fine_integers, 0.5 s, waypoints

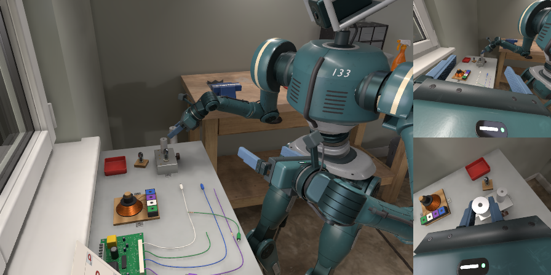R 286 -506 172, 53 -52 -67, -70 -71 0, 29. L 445 80 402, -25 -97 -8, -94 26 -23, 110. Base. Camera 942 443 757, -59 -66 -47, -75 66 0
28588,-50618,17242,24257,-10008,10731,2897,44518,8003,40233,9236,-15272,11545,11000,0,0,0

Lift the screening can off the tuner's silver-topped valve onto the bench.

24859,-48650,6834,24600,-9527,10835,1913,44535,7989,40221,9241,-15273,11544,11000,-21,8,1
